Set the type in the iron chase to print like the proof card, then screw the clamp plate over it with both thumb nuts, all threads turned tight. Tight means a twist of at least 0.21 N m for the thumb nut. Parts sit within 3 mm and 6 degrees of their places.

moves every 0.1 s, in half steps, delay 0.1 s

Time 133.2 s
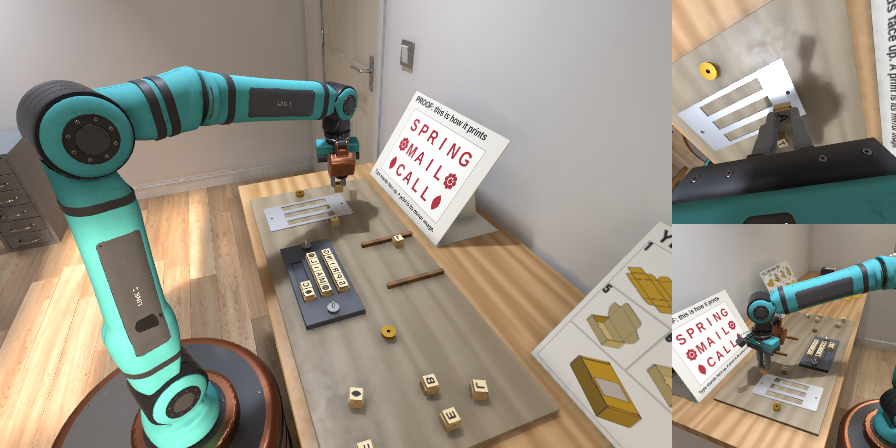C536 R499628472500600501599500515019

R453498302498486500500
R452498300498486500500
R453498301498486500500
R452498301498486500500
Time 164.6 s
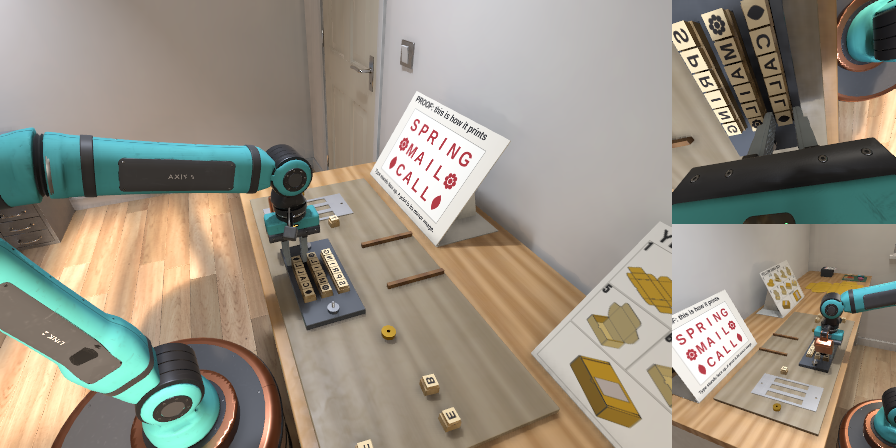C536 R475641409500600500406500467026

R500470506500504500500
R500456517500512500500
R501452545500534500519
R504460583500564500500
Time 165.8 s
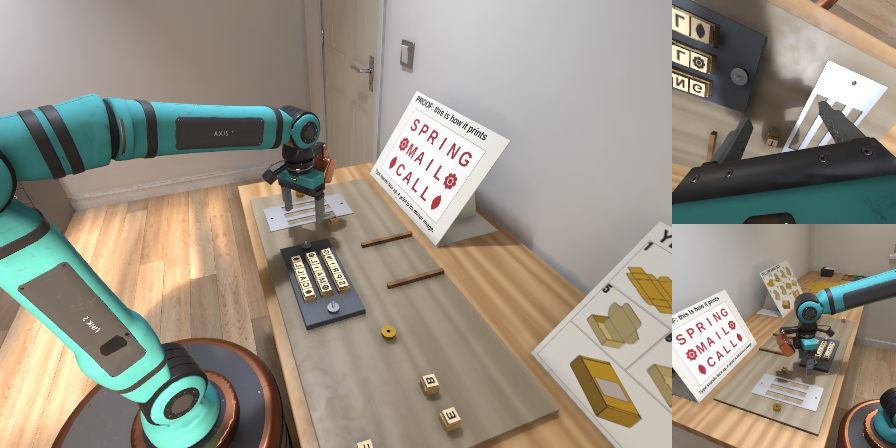C536 R478633446500600499423500564092

R504514599503578500500
R502510560503548499500
hold
hold
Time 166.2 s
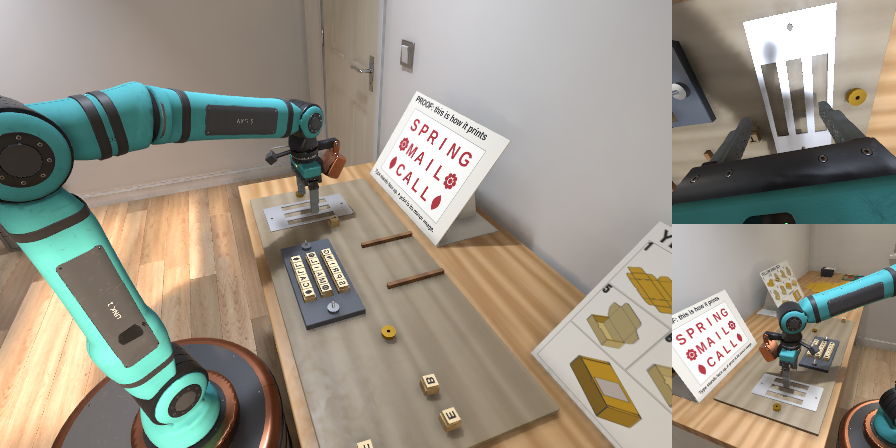C536 R479635464500600500461500592092

R499500502500504500500
hold
hold
hold
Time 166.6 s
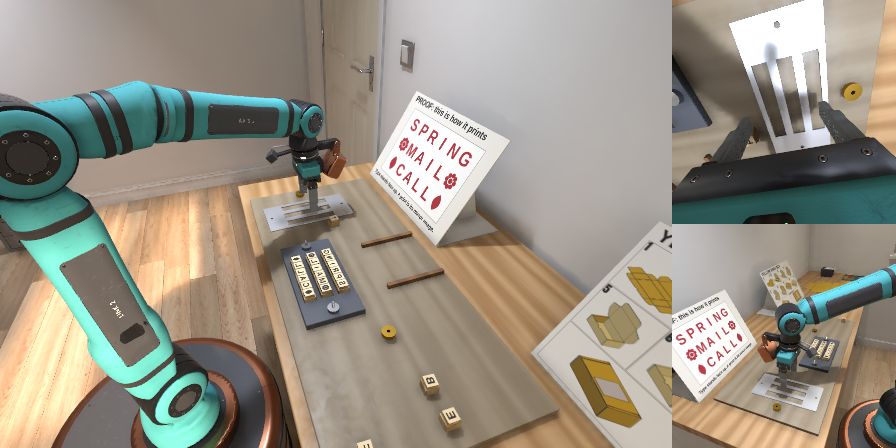C536 R479636465500600500465500594092

R497510497
R497524497
R497544497
R496554499
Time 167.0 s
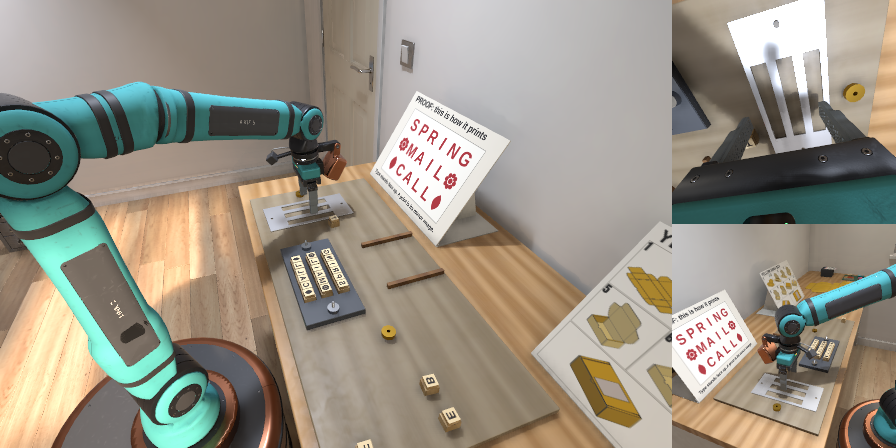C536 R479638465500600500465500594092

R498550499
R498540499
R499524497
hold
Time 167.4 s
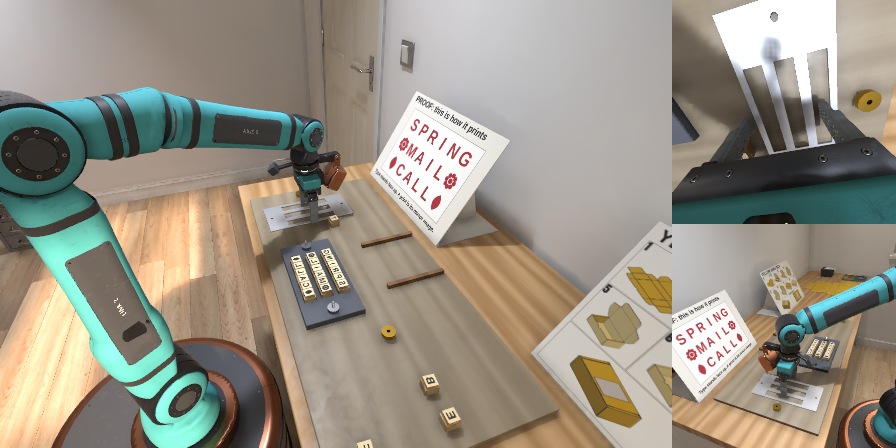C536 R479645465500600500465500594092

hold
hold
R498498499500500500478
hold
hold
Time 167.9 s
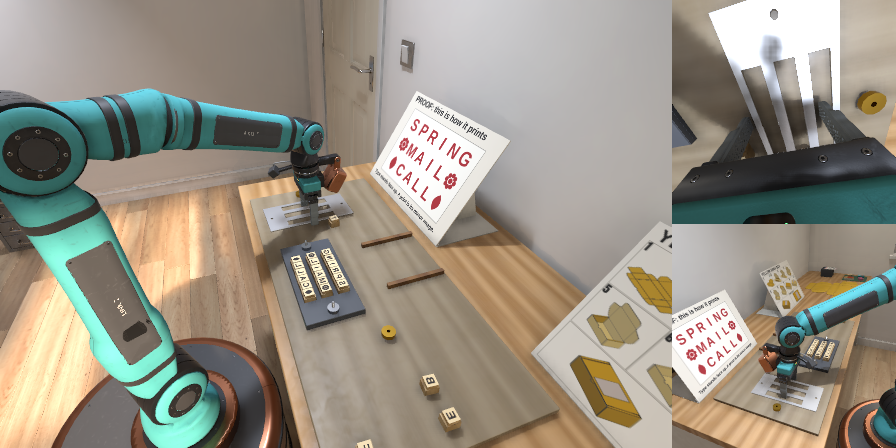C536 R479647465500600500465500594092

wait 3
R499492497
R499486497
R499472497
R499458497
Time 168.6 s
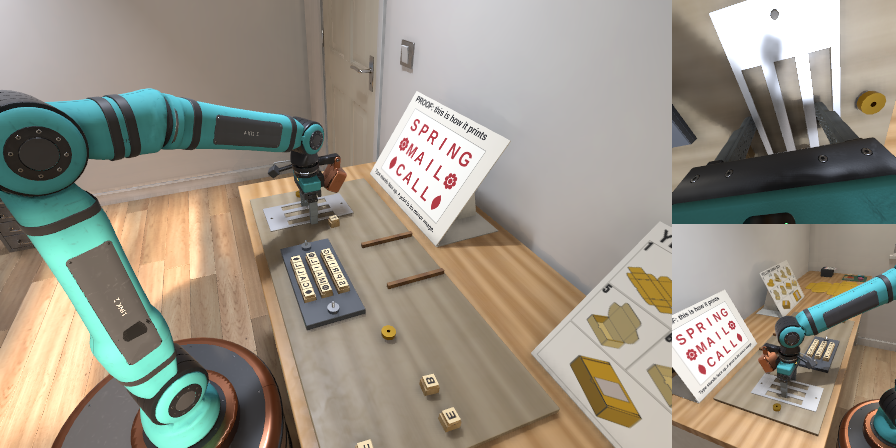C536 R479646465500600500465500594083

R500446496500498500500
R498440493500496500500
R501444479500486500500
R505450464501476503500
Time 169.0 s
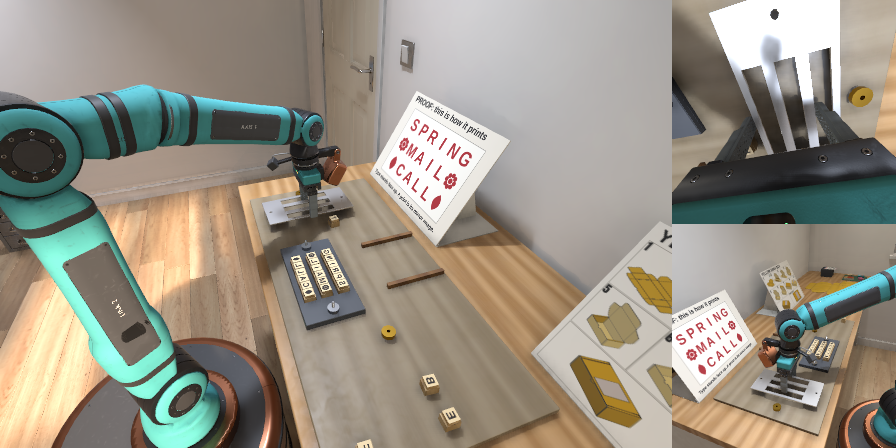C536 R479640465500600500465500594083

R512464438501460503500
R517476416500444504500
R521488394500430504500
R522492381500420504500
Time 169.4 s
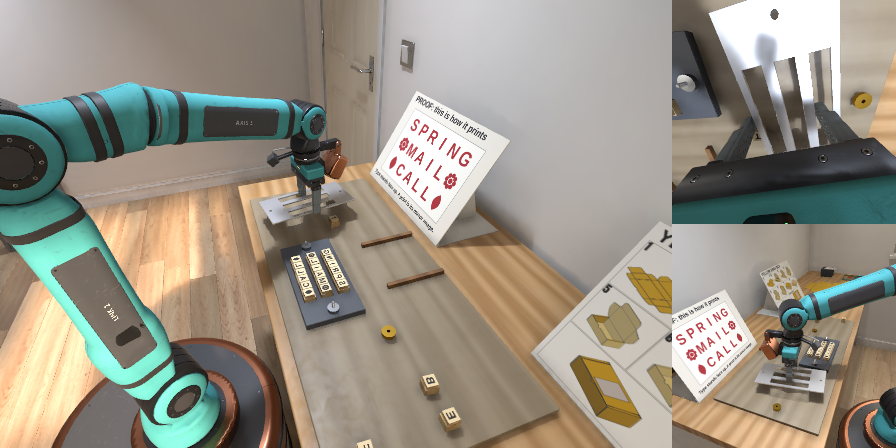C536 R480634458499600500449499586083

R524496372499414504500
R525496369500412506500
R526496366501410507500
R527496365502410506500
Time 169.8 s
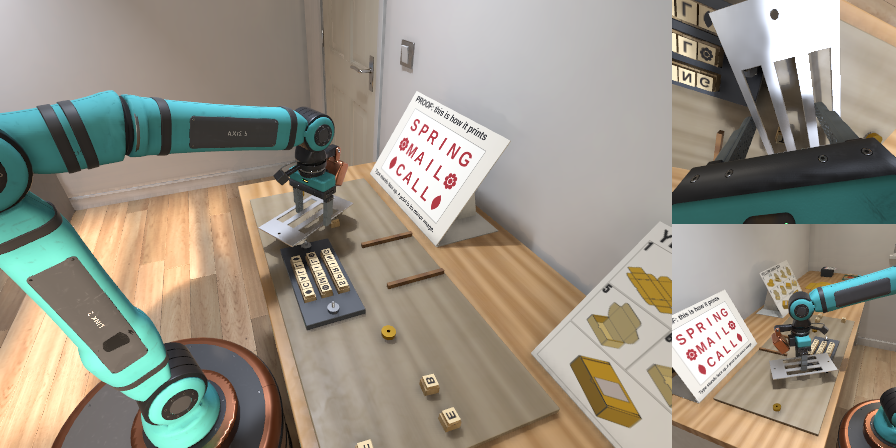C536 R484633440496600499418497557083

R527498366503410505500
R525498369502410506500
R525502374503416505500
R522506384503422506500
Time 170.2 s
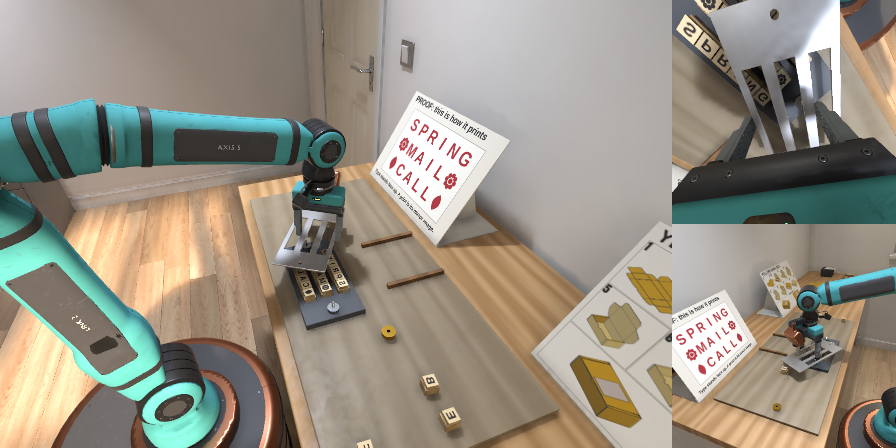C536 R488633420493600499401494512083

R519510404502436506500
R513510425502450504500
R509510451499468504500
R504508470499480502500
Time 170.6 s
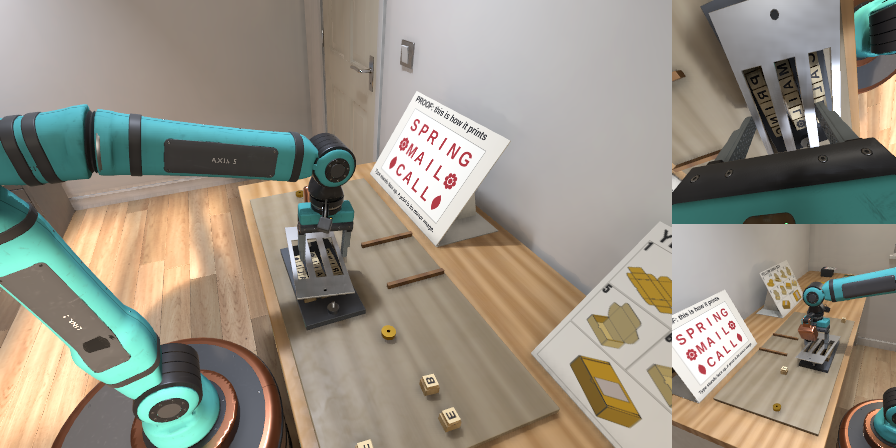C536 R491635404491600498404491475083

hold
R500502494
hold
hold
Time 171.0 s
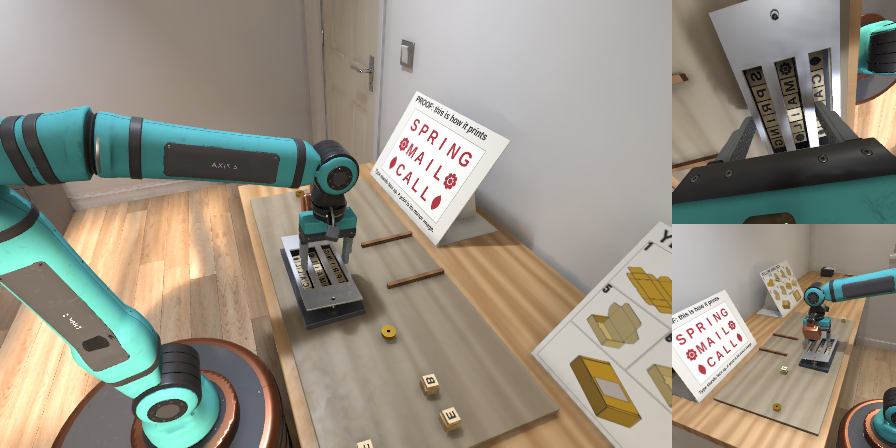C536 R492636400490599497406490467083

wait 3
R498500499
R498502499
R498506499
R498510499
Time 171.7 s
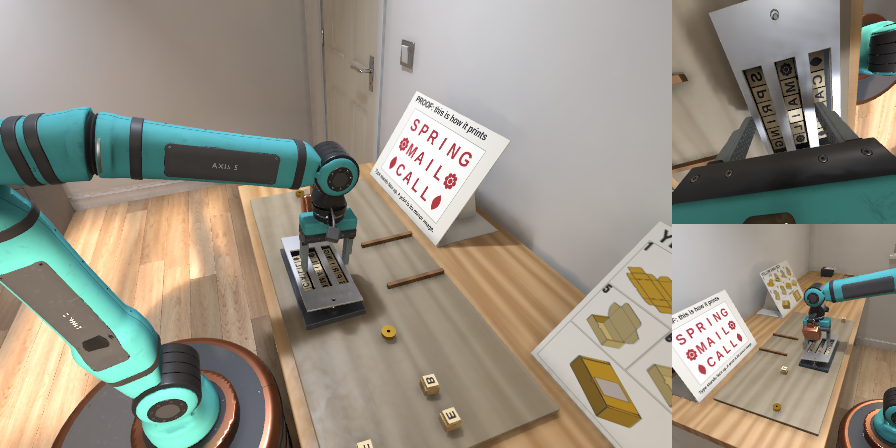C536 R492637400490599497406490467083

R498512499
R498512499
R498510499
R498506499
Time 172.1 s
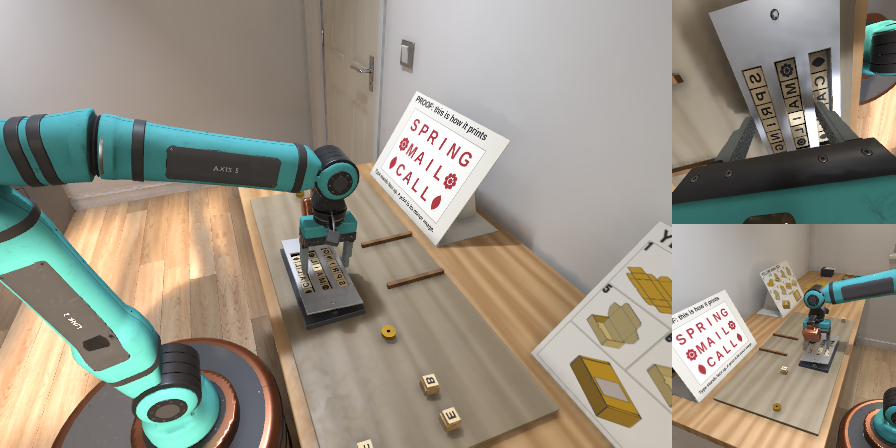C536 R492639400490599497406490467083

hold
R498500499
hold
hold
R498498499500500500514
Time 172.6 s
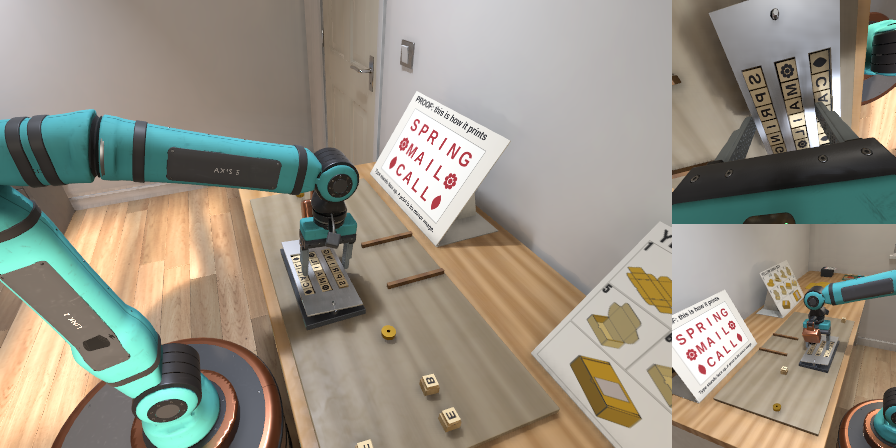C536 R492640400491599497406490467083

R498498499500500500505
hold
hold
R498494499
R498486499
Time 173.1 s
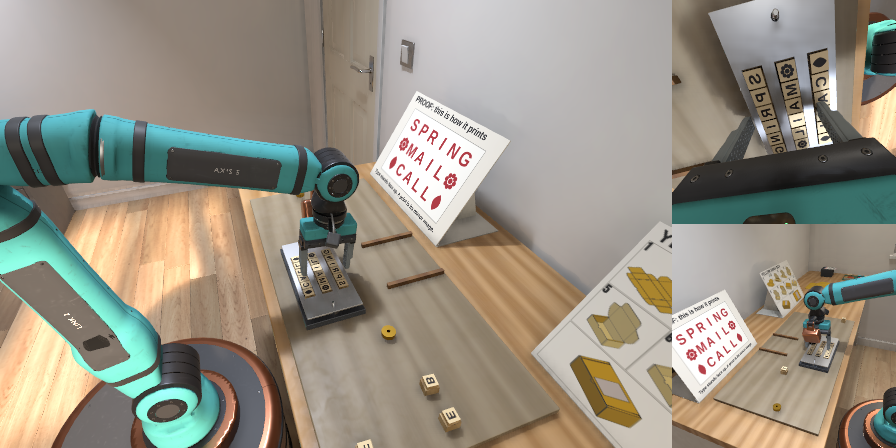C536 R492640400490599497406490467088

R497472501
R497458503
R494452517501496498500
R489458536503492499500
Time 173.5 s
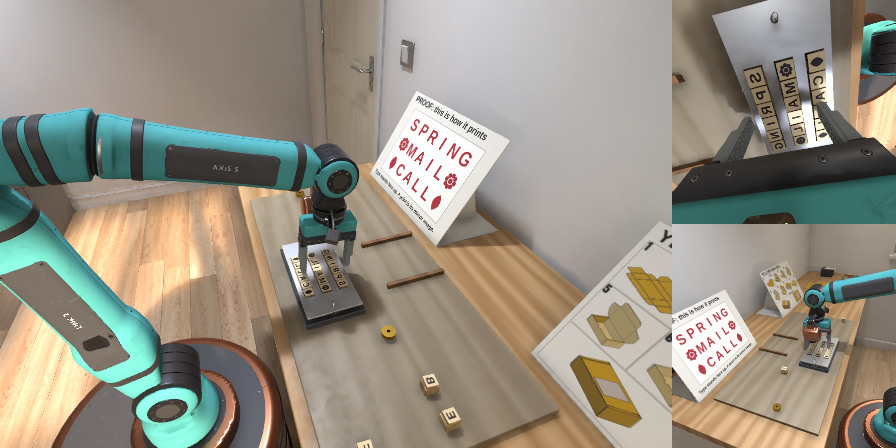C536 R492637400490599497406490467088

R483472566503484499493
R475484597503476497500
R467492629503466497484
R460496655504460495500
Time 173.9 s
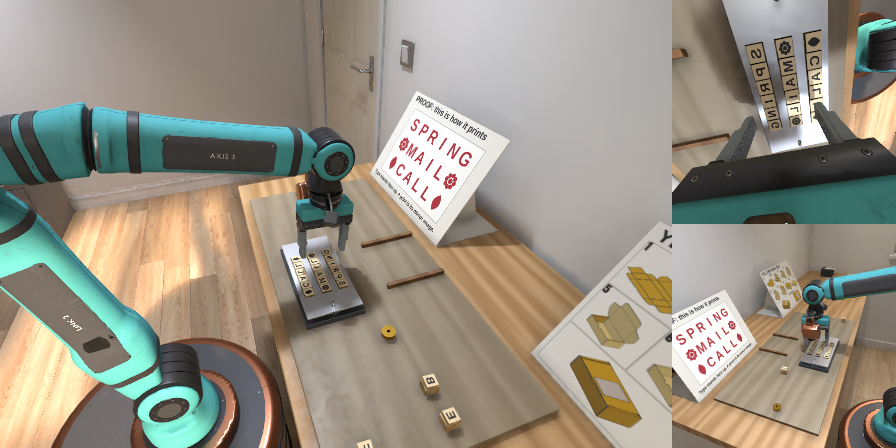C536 R490632408492600497408491461081

R456498672506454496484
R453500682506454497500
R451500684507452497487
R450500686507452497500
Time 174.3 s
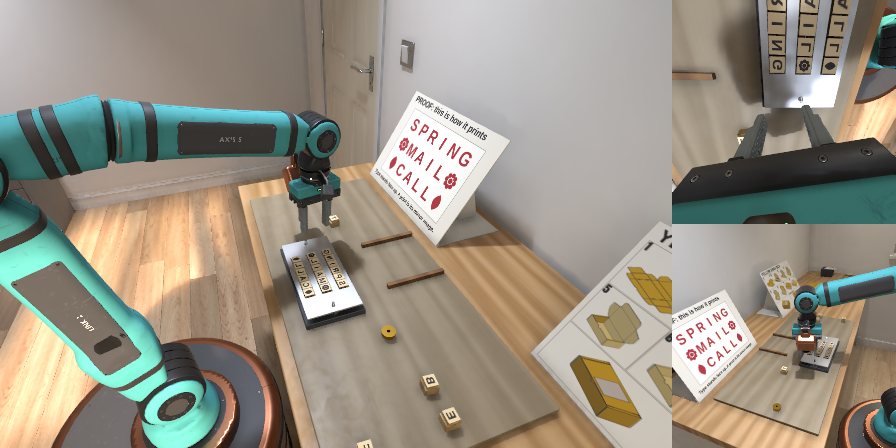C536 R485632432495600497419494442049

R449500686505452497500
R451500686506452497500
R453502680504454496500
R456508668505456496500
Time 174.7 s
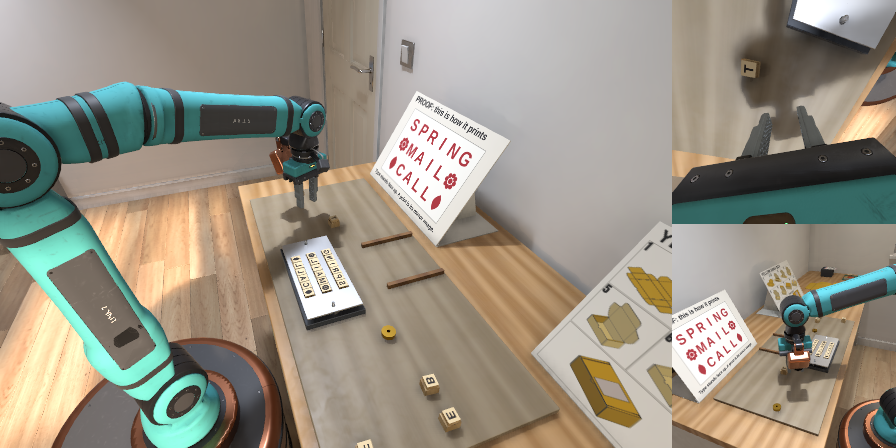C536 R478632460497600498436496424036

R460514647505462496500
R467518617503468498500
R476516586503478498500
R485514553503486501500
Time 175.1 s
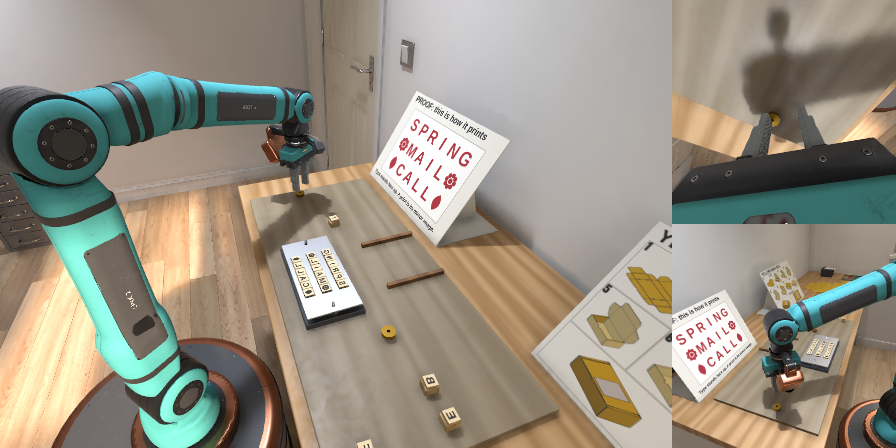C536 R472634484500600499453499412036

R492510529503492501500
R496504511
hold
hold
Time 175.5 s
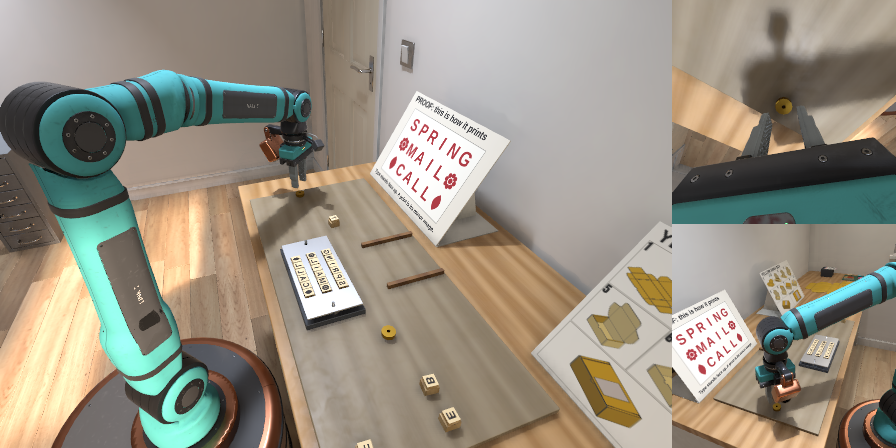C536 R470636491500600499459499409036

hold
R499508498500498500500
R497516499500496500500
R497530499500492500500
R497536499500492500500
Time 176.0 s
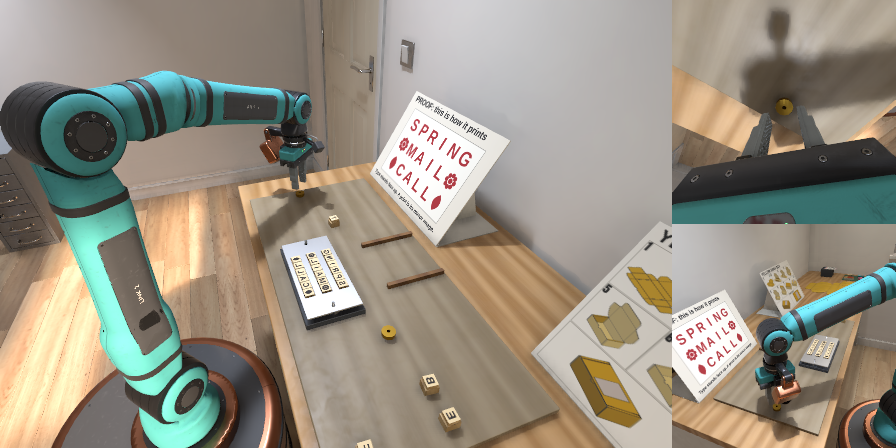C536 R470637491499600500460499408036

R497540497
R497538497500496500500
R499530496
R499520498
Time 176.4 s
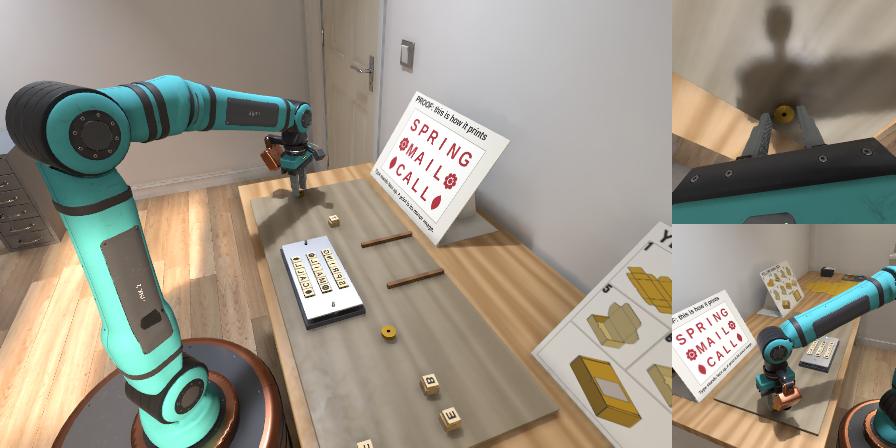C536 R470644491499600499463499407036

hold
hold
hold
R497498499502500499479
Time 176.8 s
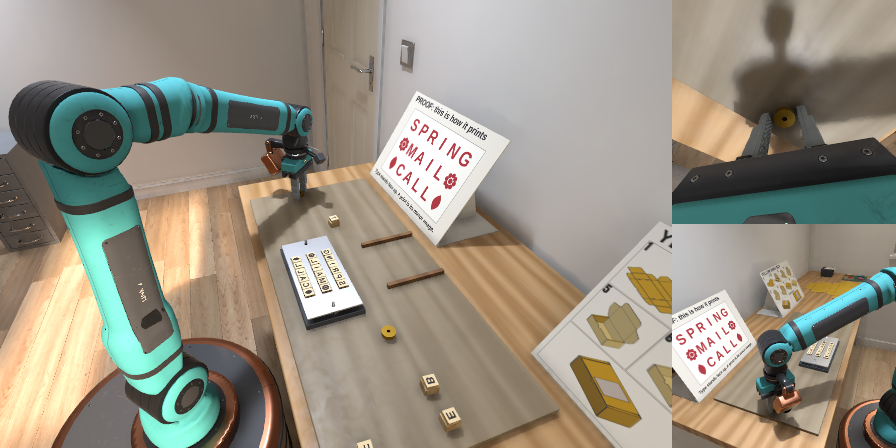C536 R470646491499600499463499407036

hold
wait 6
R499496496
hold
hold
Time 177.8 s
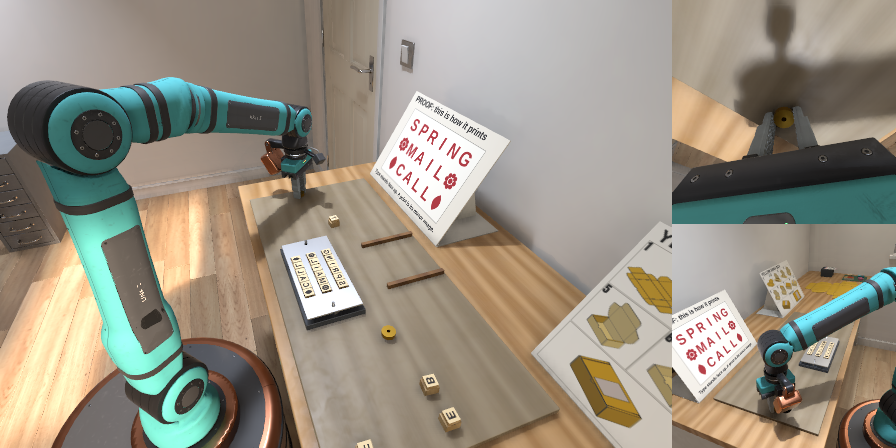C536 R470646491500600500463500407026

R499488496
R499476496
R499458496
R500442494500498500500
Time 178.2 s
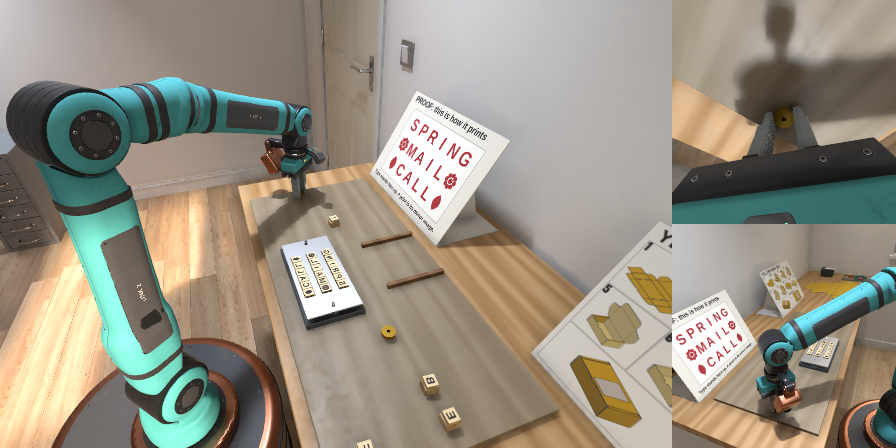C536 R470645491500600500463500407026

R501434476500492500500
R504434451500484500500
R511450412500472500500
R517466375499460498500
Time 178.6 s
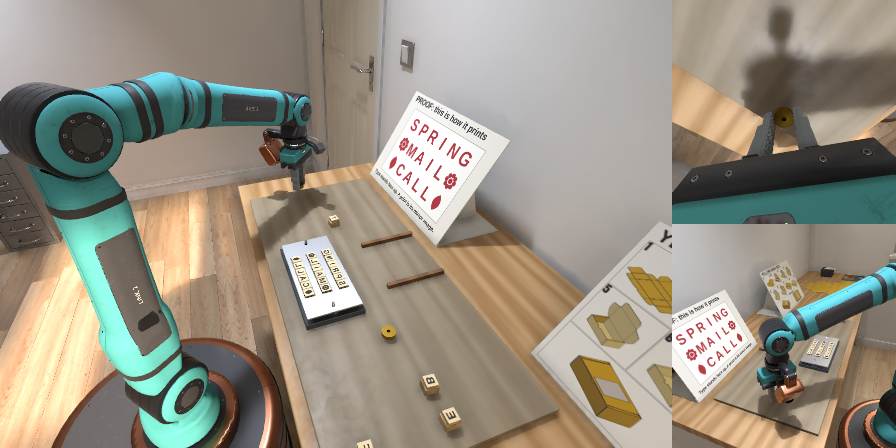C536 R470636488499600500466500406026

R522484346499450498500
R524490329498444499500
R525496320498442498500
R526498318498440500500
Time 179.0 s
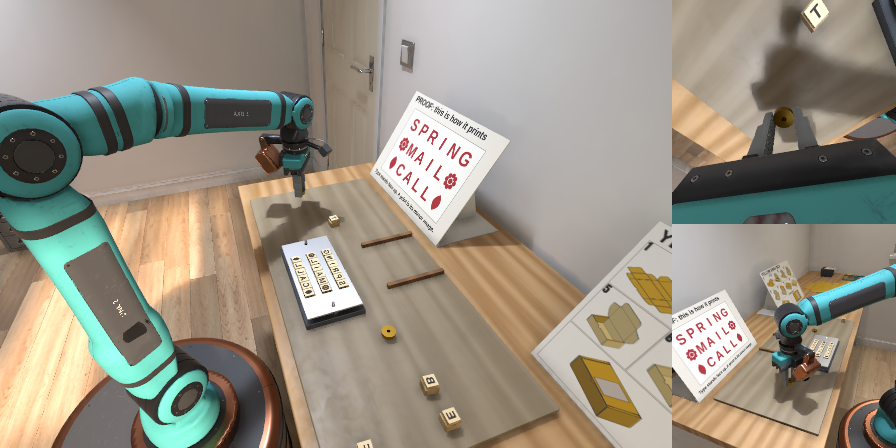C536 R473632468500600501489501401026

R526502317498442500500
R524506323498442500500
R521508343498450498500
R515510373498458498500
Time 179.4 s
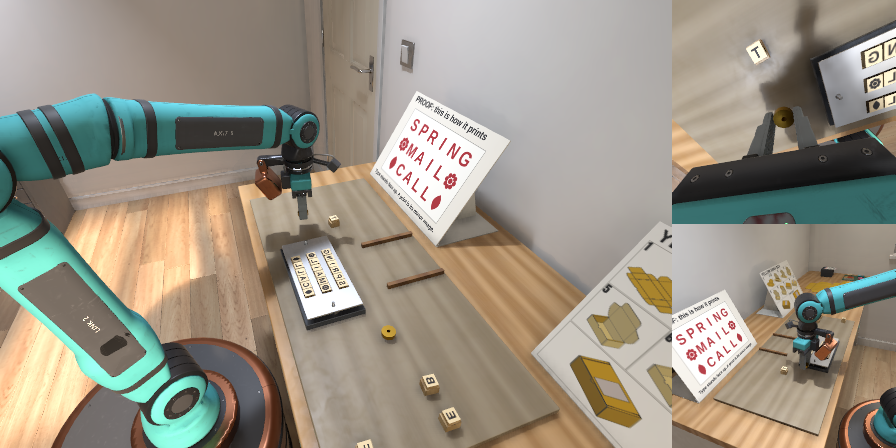C536 R477633441499600501520501402026

R512510412499472498500
R505508447
R503504475498492499500
hold
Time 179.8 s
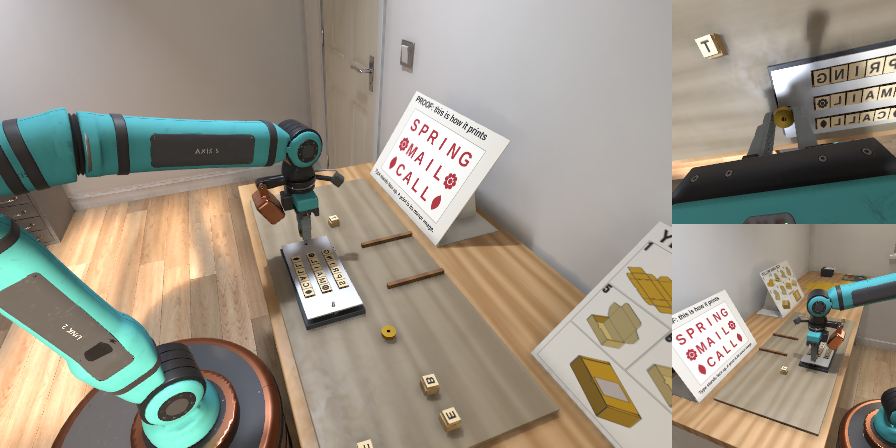C536 R479634425500600501537501407026

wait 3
R498498499
hold
R498500499
R498502499
R498506499
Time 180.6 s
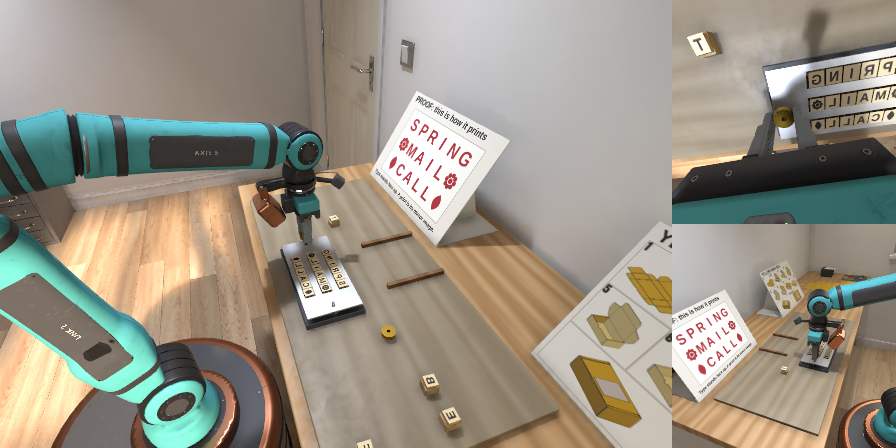C536 R480635423500600500539500408026

R498510499
R498510499
R498510499
R498510499
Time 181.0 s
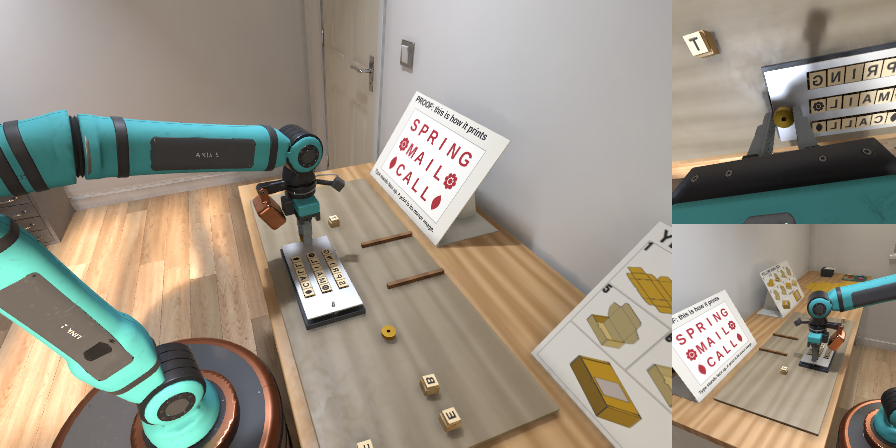C536 R480637423500600500539500408026

R498508499
hold
R498502499
hold
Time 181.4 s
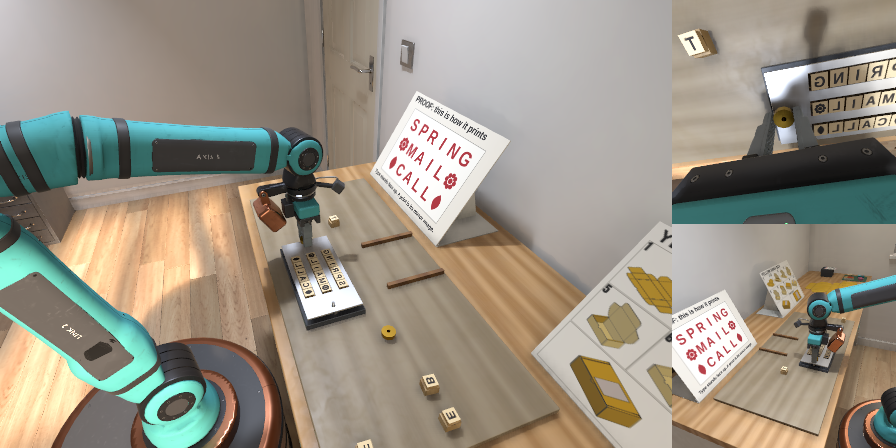C536 R480638424500600500539500408026

hold
R498498499500524500500
R498498499500550500500
R498498499500590500500
R498498499500622500500
R498498498500644500500
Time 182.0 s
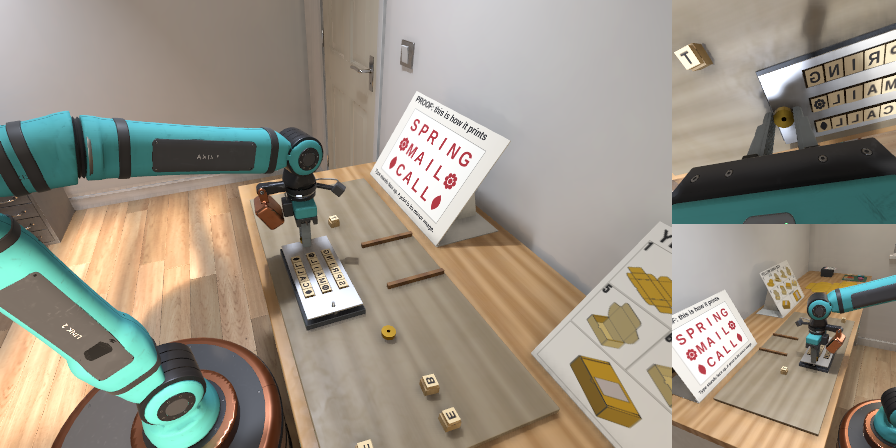C536 R480638424500600500520500402026

R498498498500654500500
R498498498500656500500
R499498498500658500500
R499498498500658500500
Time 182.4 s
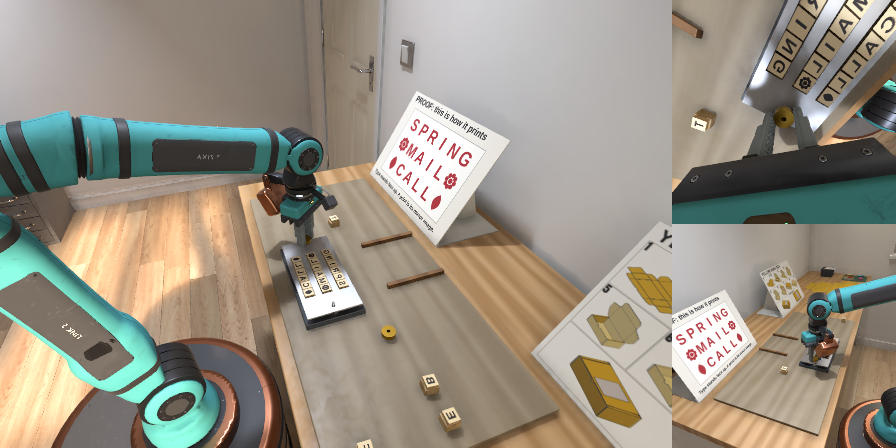C536 R480638424500600500446500416026

R499498499500660500500
R498498499500660500500
R499498497500660500500
R498498498500660500500
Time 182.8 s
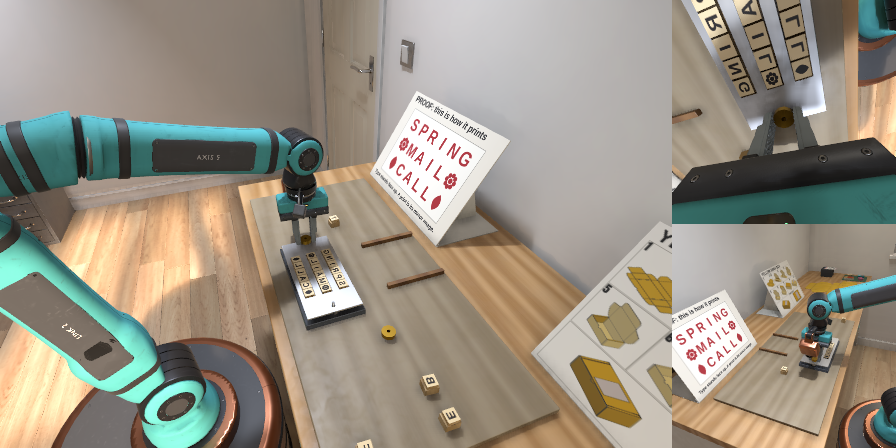C536 R480638424500600500401500483026

R498498498500660500500
R498498499500658500500
R499498498500658500500
R499498498500658500500
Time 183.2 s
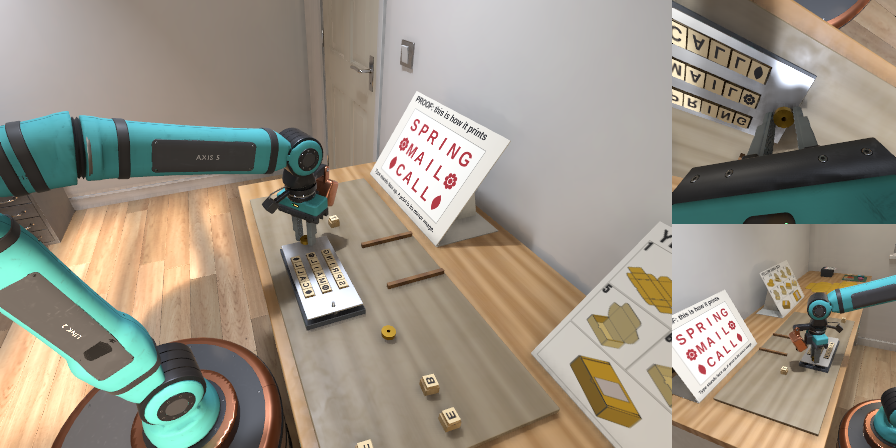C536 R480638424500600500421500562026

R498498499500660500500
R498498499500660500500
R499498498500660500500
R498498498500660500500
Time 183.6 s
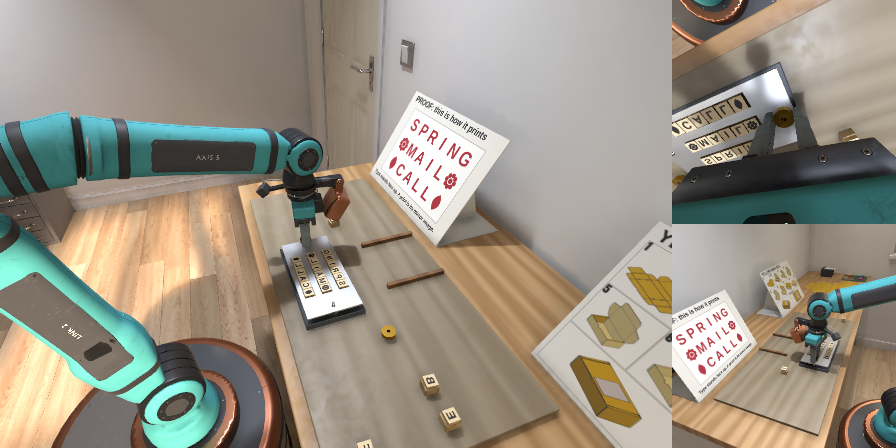C536 R480638424500600500493500600026

R498498498500660500500
R497498499500660500500
R497498499500658500500
R499498499500658500500
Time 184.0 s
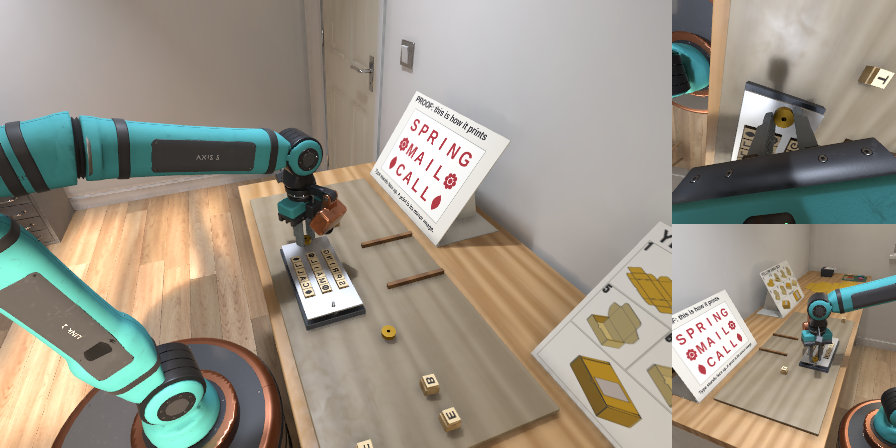C536 R480638423500600500569500572026

R498498499500658500500
R498498499500660500500
R498498498500656500500
R498498498500636500500
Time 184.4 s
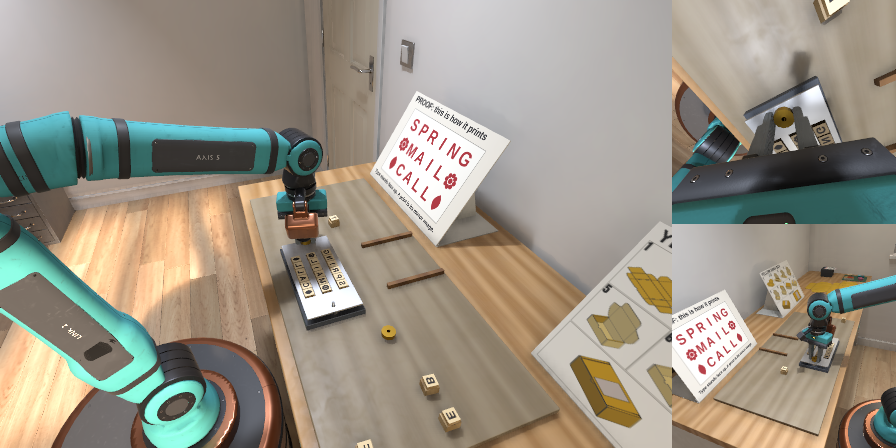C536 R480638423500600500600500497026

R498498499500610500500
R497498499500570500500
R499498498500538500500
hold
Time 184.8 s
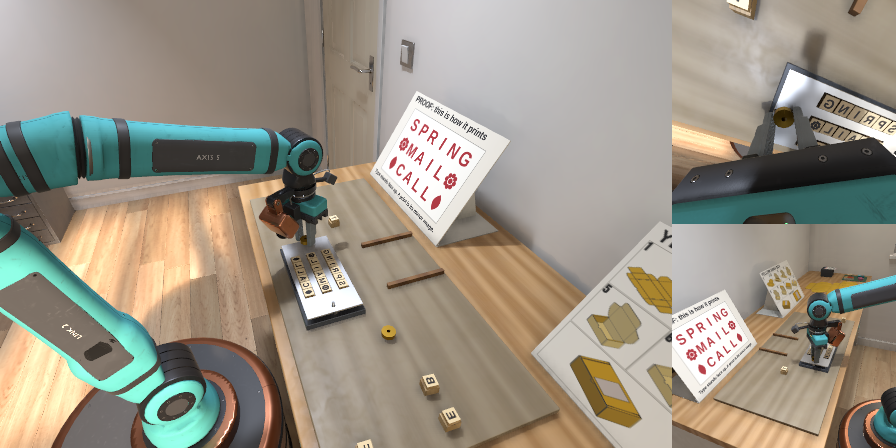C536 R480638423500600500579500438026

hold
hold
hold
R499498499500500500514
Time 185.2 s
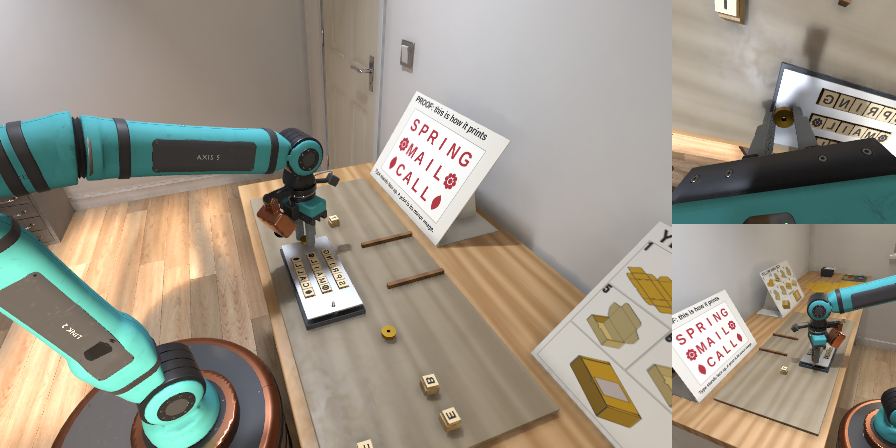C536 R480638423500600500574500433026

R499498499500500500507
hold
hold
R497498500500496500500
R497498500500476500500
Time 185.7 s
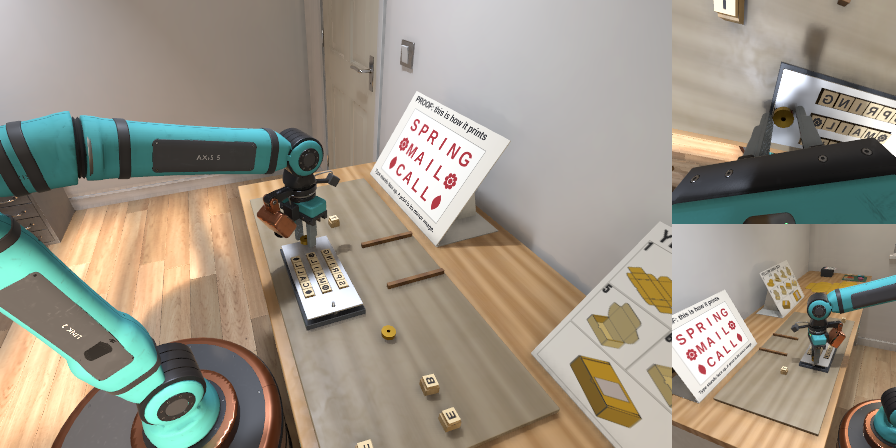C536 R480638423500600500574500433033

R497498500500448500500
R499498498500412500500
R500498500502382499500
R500498500502362499500
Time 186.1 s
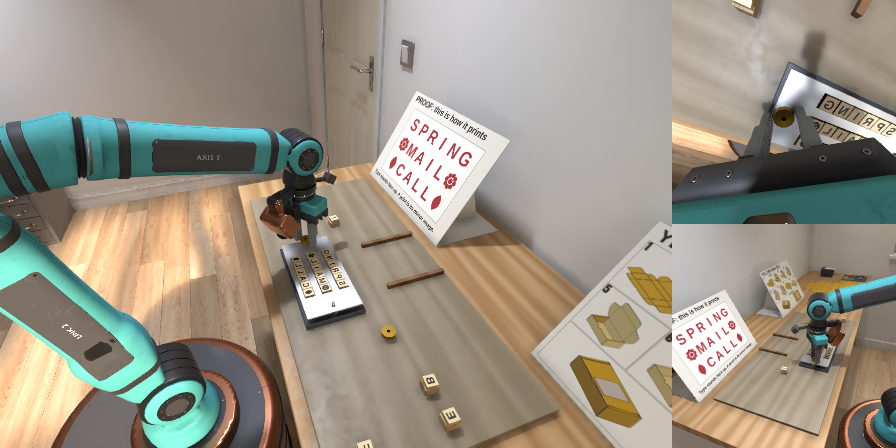C536 R480638423500600500586500449033

R498498501500352500500
R498498498500348498500
R498498500500346498500
R498498500500346498500
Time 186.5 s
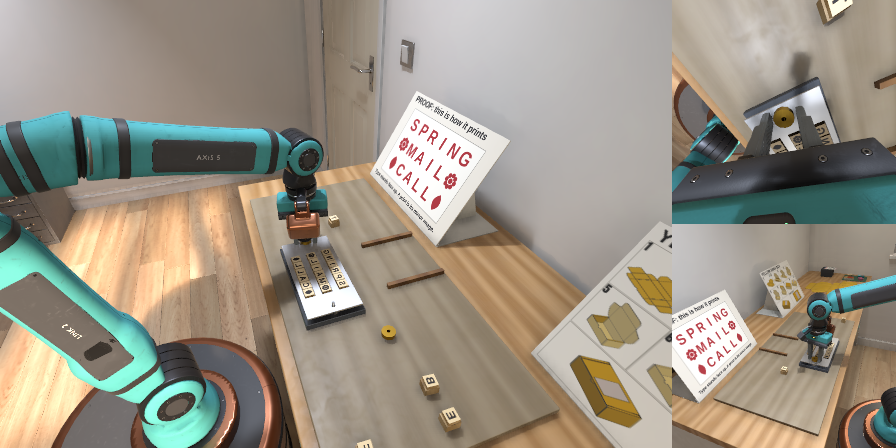C536 R480638423500600500598500521033

R498498499500346500500
R498498499500346500500
R499498499500346500500
R497498499500346500500
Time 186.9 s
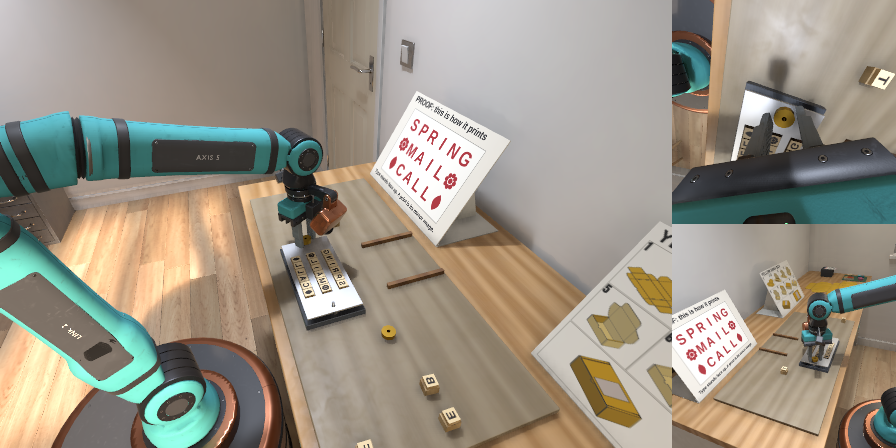C536 R480638423500600500553500585033

R497498499502346499500
R498498500502346500500
R498498500502346500500
R498498499500348500500
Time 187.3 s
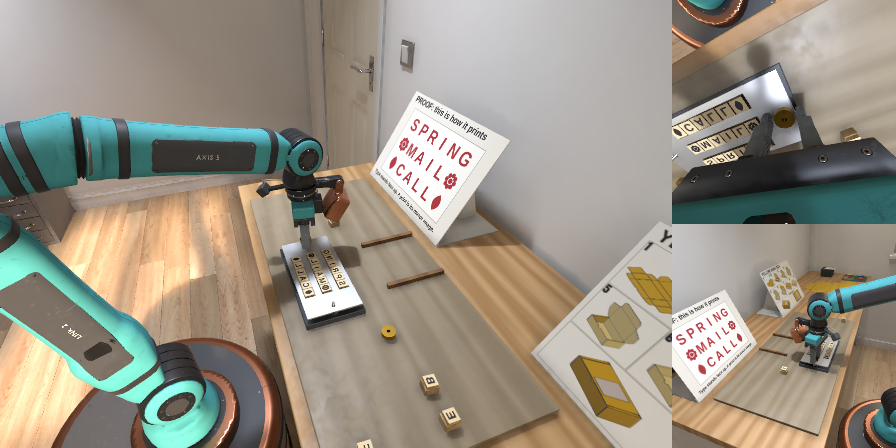C536 R480638423500600500475500597033

R498498499500348500500
R498498499500348500500
R499498498500346500500
R499498498500346500500
